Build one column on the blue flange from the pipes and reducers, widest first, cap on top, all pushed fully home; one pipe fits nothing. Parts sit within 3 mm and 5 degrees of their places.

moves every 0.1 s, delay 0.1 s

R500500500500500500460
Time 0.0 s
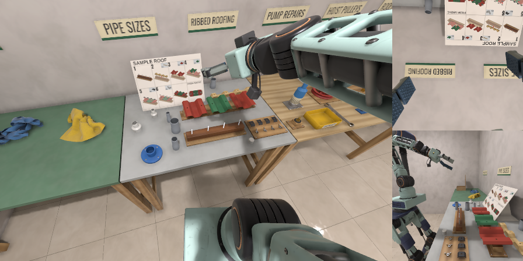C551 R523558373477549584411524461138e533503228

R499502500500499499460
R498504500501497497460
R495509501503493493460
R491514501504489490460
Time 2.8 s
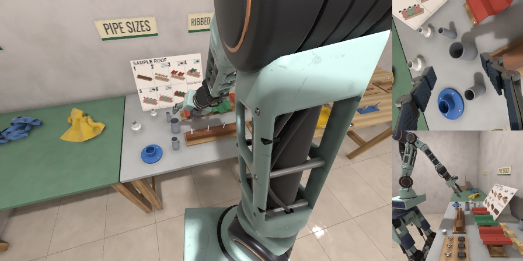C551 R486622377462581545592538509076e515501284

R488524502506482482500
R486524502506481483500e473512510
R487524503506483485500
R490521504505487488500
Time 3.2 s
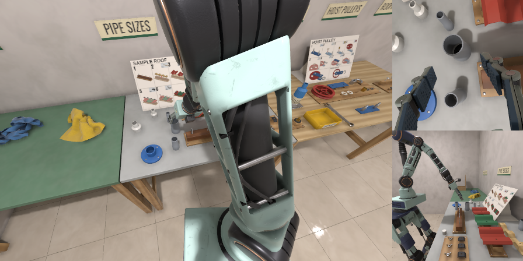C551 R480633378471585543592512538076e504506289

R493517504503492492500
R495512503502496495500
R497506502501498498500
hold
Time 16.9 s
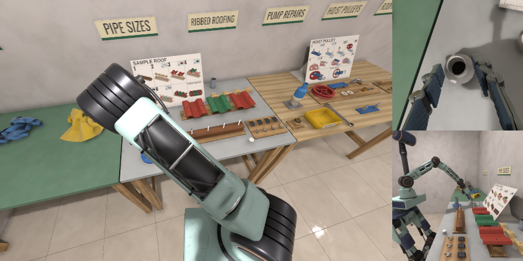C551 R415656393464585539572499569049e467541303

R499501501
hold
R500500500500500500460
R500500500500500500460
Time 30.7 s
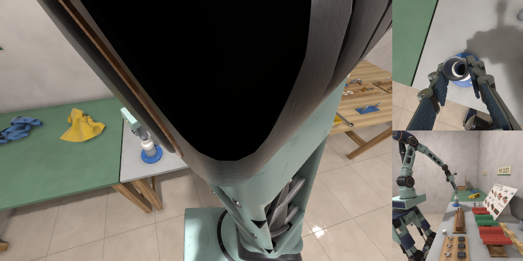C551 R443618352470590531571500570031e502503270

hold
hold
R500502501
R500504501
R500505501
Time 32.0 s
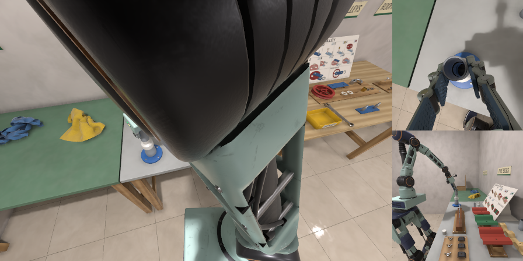C551 R443623352469590531571500570031e499504272

R501506500
R501508500
R501509499
R501508499
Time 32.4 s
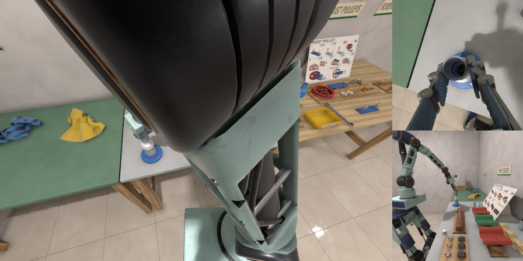C551 R443625352469590531571500570031e499504273

R501508499
R501510500
R501512500
R501513500
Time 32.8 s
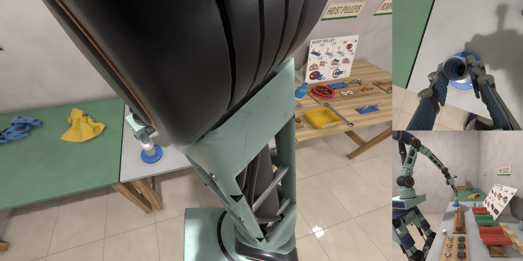C551 R443626352468589532571500570031e498504275

R500513499
R501511499
R501512499
R501514500
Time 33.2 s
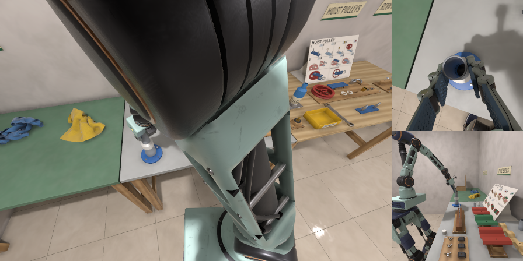C551 R443628352468589532571500570031e498505276

R501515500
R501515500
R501515499
R499501501500500500500
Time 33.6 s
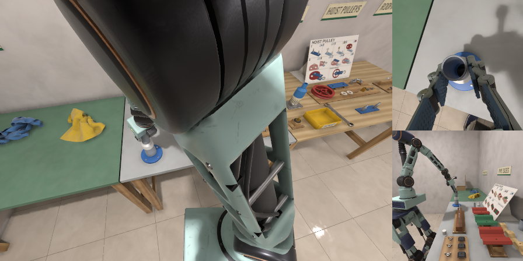C551 R443629353468589532571500570032e497505277

R500501500499500499500
hold
hold
hold
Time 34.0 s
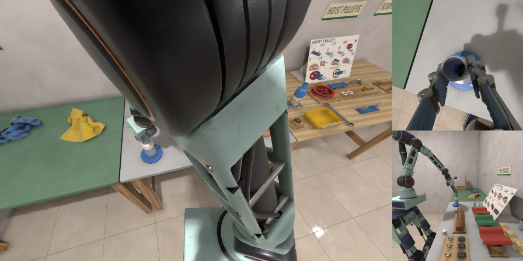C551 R443629352468589532571500570031e498505276

hold
R501501500499500499500
R501500500
R501498499
hold
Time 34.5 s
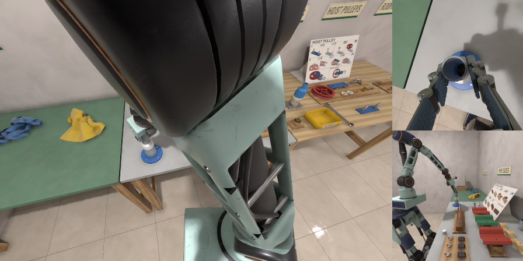C551 R443629352469590531571500570031e498505276

hold
R500498500
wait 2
R500500500
hold
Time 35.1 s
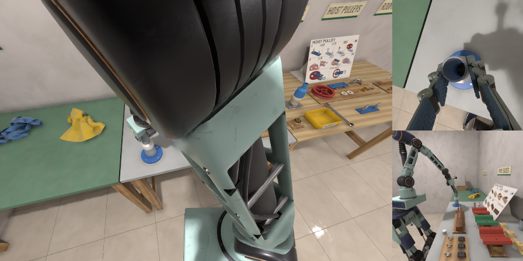C551 R443629352469590531571500570031e498505275

hold
hold
R500500500500500500529
hold
hold
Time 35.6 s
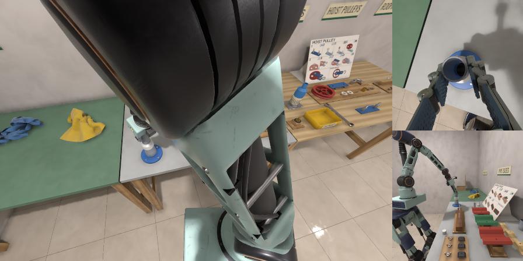C551 R443629352469590531571500570031e497505275

hold
hold
hold
hold
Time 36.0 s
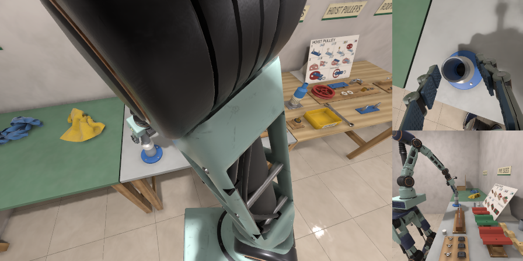C551 R443629352469590531571500570060e497505275

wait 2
Re506498505
Re510497509
Re511497509
Re510498508
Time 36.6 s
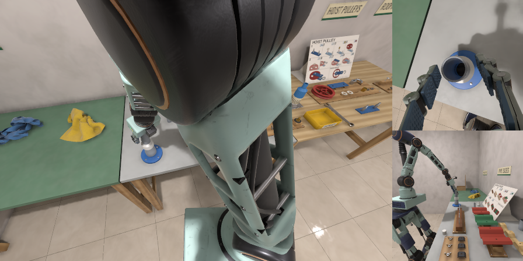C551 R443629352469590531571500570060e499505277

R501499499e509498506
R502494498e509497500
R503488497
R506480493
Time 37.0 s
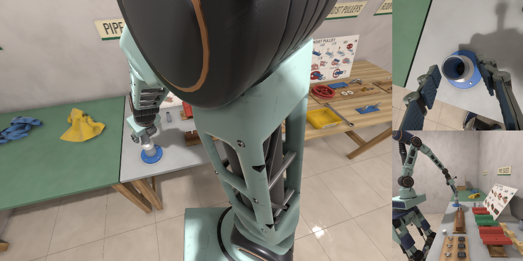C551 R444628351469590531571500570060e504503279

R510472491
R511467494
R510468501500501500488
R505476515501502500500
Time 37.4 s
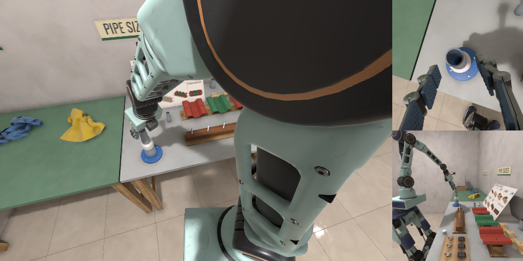C551 R448615349469590531571501570060e513500273

R500486529501502501500
R495497545502503501500
R492506556502503501500
R491513558503503502500
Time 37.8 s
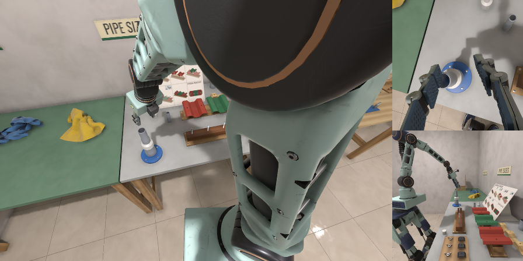C551 R447610363469589533574500568050e511500275

R491518559503504503500
R491523556503504502500
R491529555503503502500
R492533550503503502500
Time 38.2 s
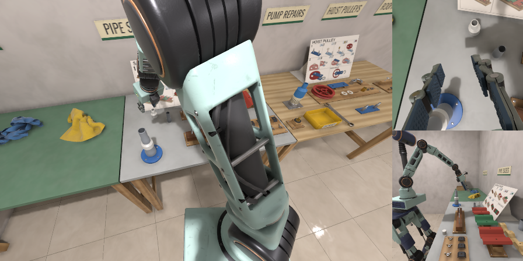C551 R444619388469588537577500564048e498509292

R493536548503503502500
R492539544503503502500
R493541539502503502500
R494537528502502502500
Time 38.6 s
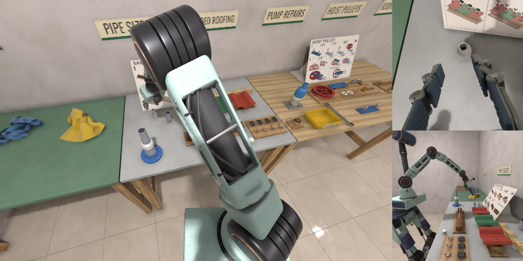C551 R441635408469586541580500560048e491523310

R495531519
R496522511
R497514505
R498506501
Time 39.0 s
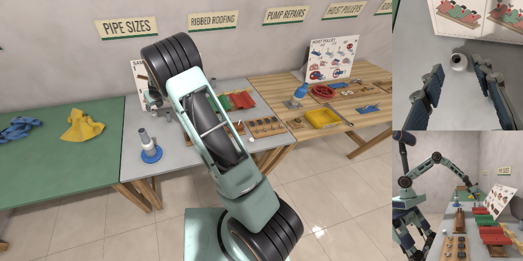C551 R439647416469585542581500559048e489535320

hold
hold
R498505502
R496511505500500500490
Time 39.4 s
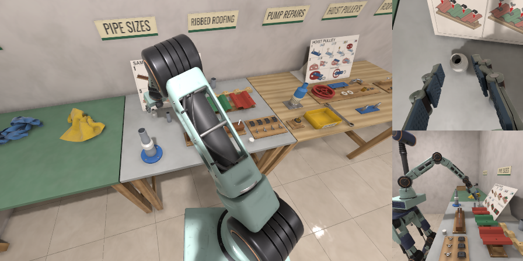C551 R439648416469585543581500559048e489536321

R494517508
R493519509
R494516507
R496510505
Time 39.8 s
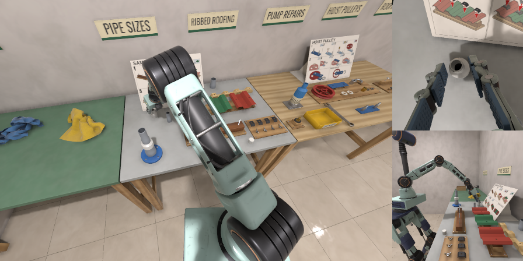C551 R436656419469585542581500559038e487542325

R498504503
hold
hold
R500500499500500500462
hold
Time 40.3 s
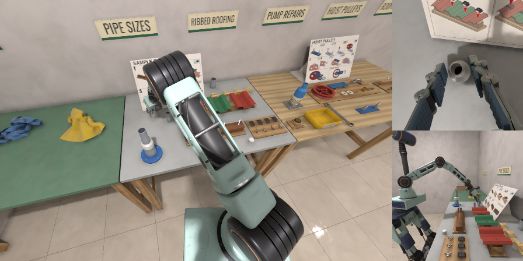C551 R435658420469585542581500559038e486545326

hold
hold
hold
hold
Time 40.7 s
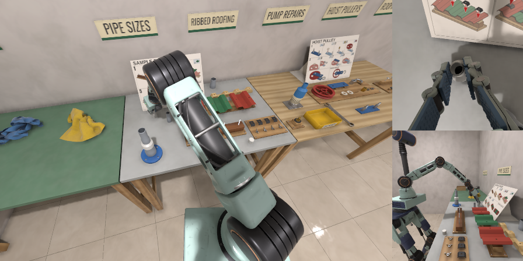C551 R435658420469585542581500559021e486545326

hold
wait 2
Re505499503
Re510498506
Re513498508
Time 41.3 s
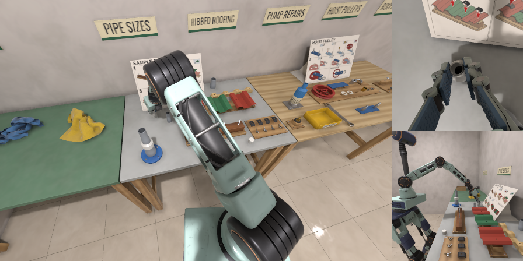C551 R435658420469585542581500559021e487544327

Re513499508
Re512500507
Re511500507
Re511500506
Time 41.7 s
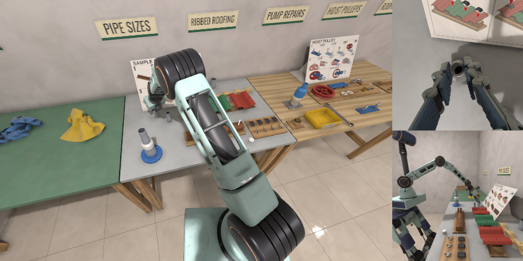C551 R435658420469585543581500559021e492544330

R500497501
R500491500
R500481500
R500471500
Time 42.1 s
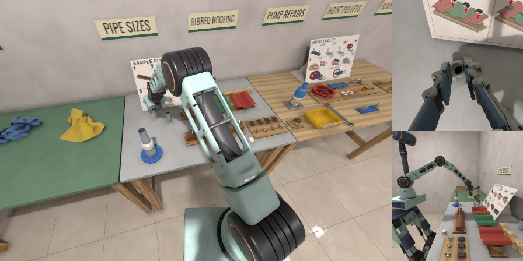C551 R435656420469585542581500559021e495543331

R500462498
R501455496e510475486
R502451489500499500500
R503452481
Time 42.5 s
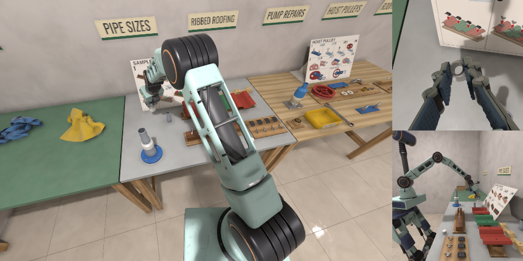C551 R435640419469585543581500559021e497534326

R503457469500498500500
R504462459500497499500
R506464452500497500500
R506467448499497500500
